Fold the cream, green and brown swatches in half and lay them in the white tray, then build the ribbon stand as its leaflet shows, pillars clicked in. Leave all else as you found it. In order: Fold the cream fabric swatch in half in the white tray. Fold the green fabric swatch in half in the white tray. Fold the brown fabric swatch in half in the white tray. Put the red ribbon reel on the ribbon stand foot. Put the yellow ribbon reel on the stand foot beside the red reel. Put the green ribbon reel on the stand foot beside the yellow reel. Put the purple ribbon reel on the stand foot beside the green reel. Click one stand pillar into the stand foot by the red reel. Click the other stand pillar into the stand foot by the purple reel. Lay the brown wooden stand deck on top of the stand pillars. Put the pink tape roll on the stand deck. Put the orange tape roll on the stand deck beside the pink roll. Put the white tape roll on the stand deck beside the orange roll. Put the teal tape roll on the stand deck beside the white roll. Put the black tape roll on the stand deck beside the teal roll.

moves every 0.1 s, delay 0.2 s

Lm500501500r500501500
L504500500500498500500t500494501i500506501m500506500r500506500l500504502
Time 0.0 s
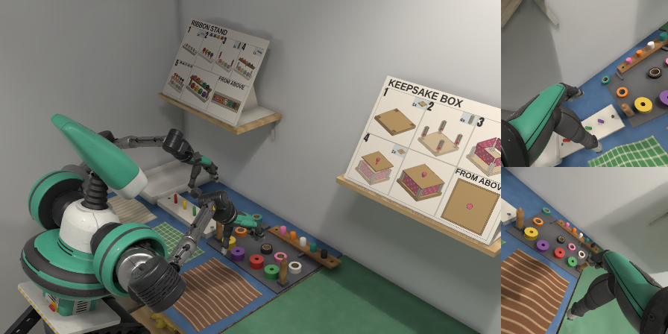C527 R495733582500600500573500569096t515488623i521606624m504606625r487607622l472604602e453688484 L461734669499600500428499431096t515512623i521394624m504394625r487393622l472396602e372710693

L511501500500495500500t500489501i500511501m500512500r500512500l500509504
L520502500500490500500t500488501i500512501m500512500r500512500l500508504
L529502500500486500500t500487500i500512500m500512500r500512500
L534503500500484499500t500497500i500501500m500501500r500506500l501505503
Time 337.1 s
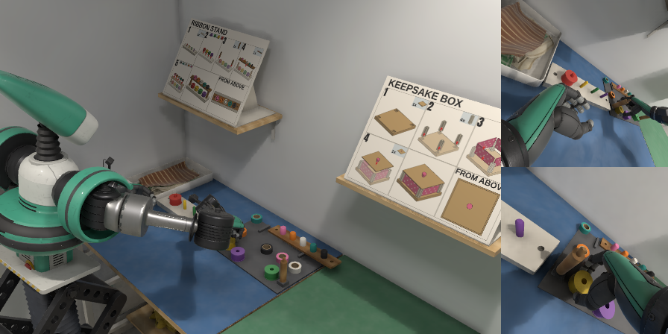C527 R485777647500600500574500568041t515517624i524574626m506573625r490540558l479540553e479698550 L409762685571524433439473425022t515472624i521434626m504434625r487434622l473432609e307756633

R501464500r500501499l500501499e502484493
R501455500l500501499
R501450499t501514498i499493499r499501499
R499451501t501516497i499492498m500493498r499501499
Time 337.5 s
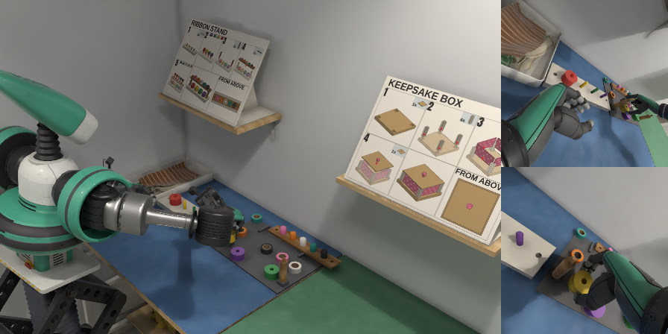C527 R485764647500600501574500568041t515517624i524574626m506574625r490542557l478541551e479693548 L409762685571524433439473425022t515472624i521434626m504434625r487434622l473432609e307756633

R493461509500498500500t501517497m500492498
R484473519500496500500t501518497i499491498
R476485530500495500500t501516497i499492499m500493498r500501500
R471493536500494500500t502518497i499491499m500492498e500497538
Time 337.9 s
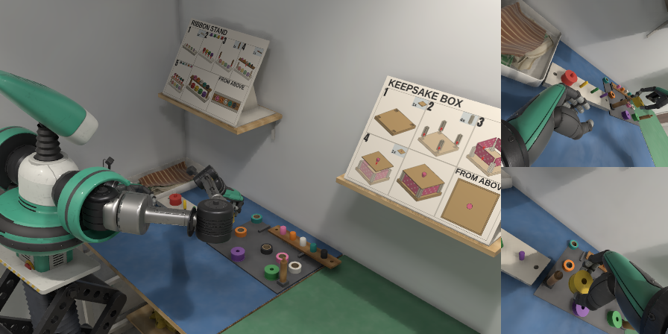C527 R482748650500600501572500569041t515518624i524573625m506573625r490542556l478542551e480689548 L409762684571524433439473425022t515472624i521434626m504434625r487434622l473432609e307756633

R468500538500493500500e498497540
R468503538500493500500t501515497i499492498m500493498
R468507537500493500500t501517497i498491498m499492498
R468510537500493501500t501518497
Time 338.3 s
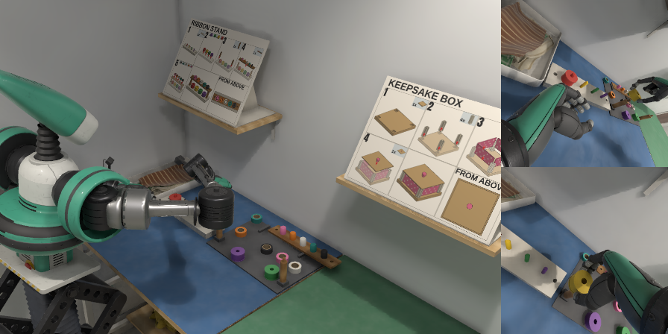C527 R470747665500600500565500576041t515518624i524573626m507574625r490543556l478542551e479688564 L409762685571524433439473425022t515472624i521434626m504434625r487434622l473432609e307756633

R468512537500493501500
R469511537501494500500m500492498
R469511537501494500500e483506538
R469511537501494500500e481505538
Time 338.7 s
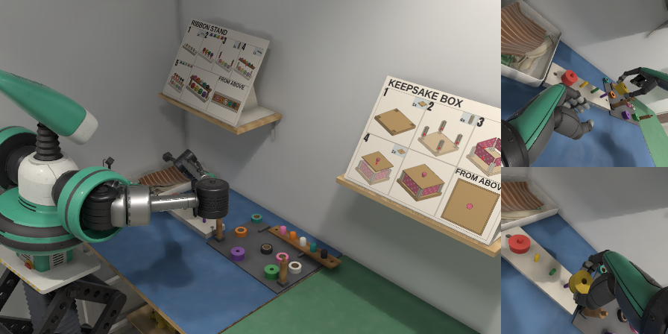C527 R457752681499600499558501582041t515518624i523574625m506573625r490543556l478542551e474692580 L409762685571524433439473425022t515472624i521434626m504434625r487434622l473432609e307756633

R469512537501493500500e478506537
R470514534501494500500e477509534
R477514527501496500500
R485516517
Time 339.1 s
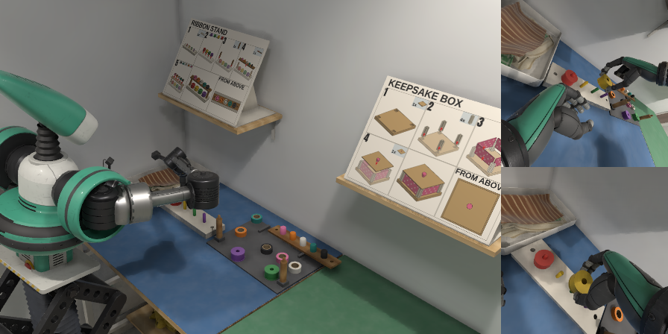C527 R445757696499600500550501586041t515518624i523574625m506573625r490543556l478542551e466694595 L409762685571524433439473425022t515472624i521434626m504434625r487434622l473432609e307755633

R493510508
Rt501515497i500492498m500493498
Rt500512498i500494499m500495499
hold
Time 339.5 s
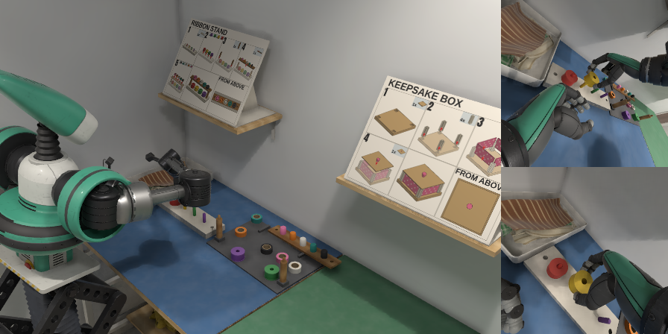C527 R441761700499600500549500587041t515518624i523574625m506573625r490543556l478542551e462697600 L409762685571524433439473425022t515472624i521434626m504434625r487434622l473432609e307756633

Rt500513498
R500500500m500494498
hold
hold
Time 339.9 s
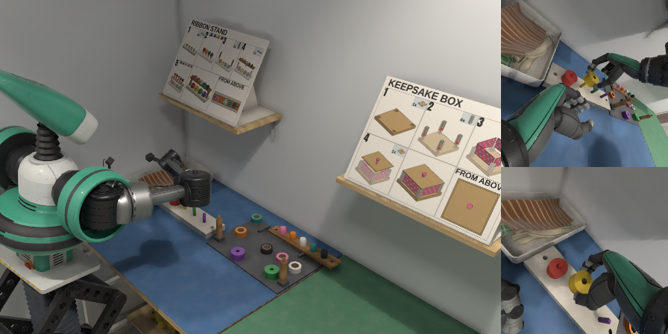C527 R441761700499600500549500587041t514518624i524574625m506574625r490543556l478542551e462697600 L409762685571524433439473425022t515472624i521434626m504434625r487434622l473432609e307756633

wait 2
R500501500
R500503500
R500504500
R500504500
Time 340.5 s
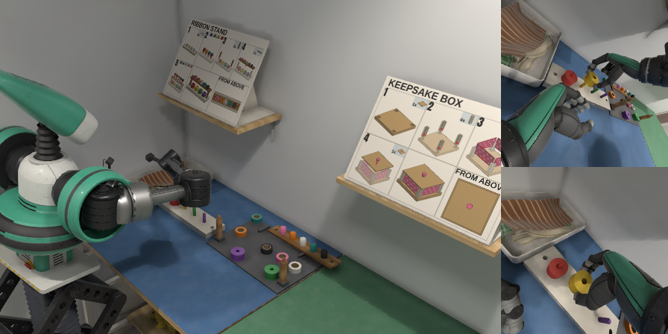C527 R441761700499600500549500587041t514518624i524574625m506574625r490543556l478542551e462697600 L409762685571524433439473425022t515472624i521434626m504434625r487434622l473432609e307756633

R500504500
R500505500
R500505500
R500504500
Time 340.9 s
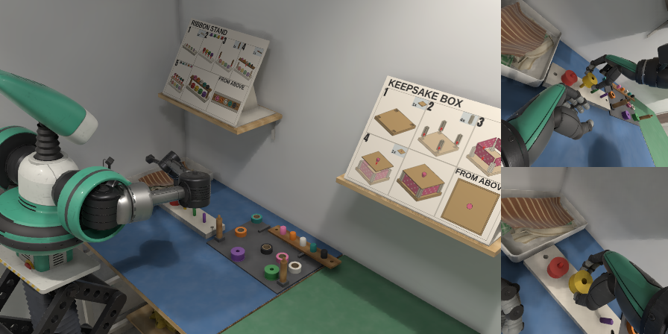C527 R441763701499600500549500587041t514518624i524574625m506574625r490543556l478542551e461698600 L409762685571524433439473425022t515472624i521434626m504434625r487434622l473432609e307756633

hold
hold
hold
R500502499
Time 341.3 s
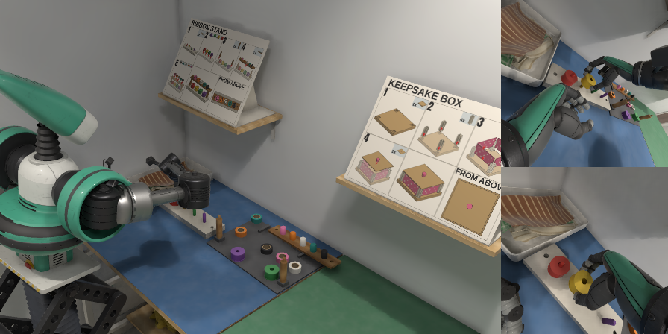C527 R441765701499600500549500587041t514518624i524574625m506574625r490543556l478542551e461699600 L409762685571524433439473425022t515472624i521434626m504434625r487434622l473432609e307756633

R500505499
R500509500
R500511500
R500512500
R500511499
